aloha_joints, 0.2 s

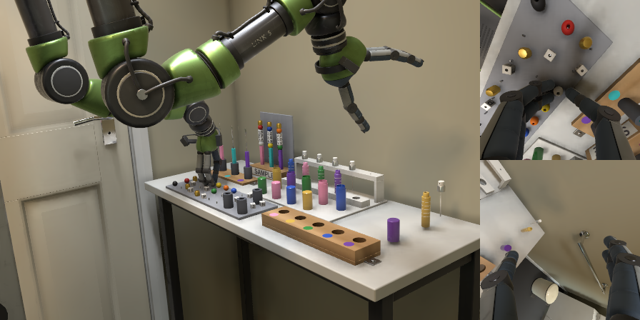R joints 16 2 118 9 -104 13, 578 -349 300, 78 -24 -58, 47 -39 79, 126, tips 0 -75 146, 12 74 147, -12 74 147. L joints -1 4 75 -29 -46 -134, 541 249 25, 1 1 -100, 86 51 2, 16, tips 0 17 145, 12 -16 146, -12 -16 147. Torso joints 779. Base. Camera -174 -952 416, 55 80 -24, 81 -58 -7
[-0.024, 0.076, 1.302, -0.499, -0.806, -2.342, 0.13, 0.000, 0.017, 0.145, 0.012, -0.016, 0.146, -0.012, -0.016, 0.147, 0.282, 0.039, 2.051, 0.156, -1.811, 0.234, 1.00, 0.000, -0.075, 0.146, 0.012, 0.074, 0.147, -0.012, 0.074, 0.147, 0.779, 0.000, 0.000, 0.000]

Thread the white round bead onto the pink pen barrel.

[-0.024, 0.077, 1.299, -0.501, -0.805, -2.341, 0.08, 0.000, 0.012, 0.145, 0.012, -0.012, 0.146, -0.012, -0.010, 0.147, 0.281, 0.040, 2.050, 0.156, -1.811, 0.234, 1.00, 0.000, -0.075, 0.146, 0.012, 0.074, 0.147, -0.012, 0.074, 0.147, 0.779, 0.000, 0.000, 0.000]
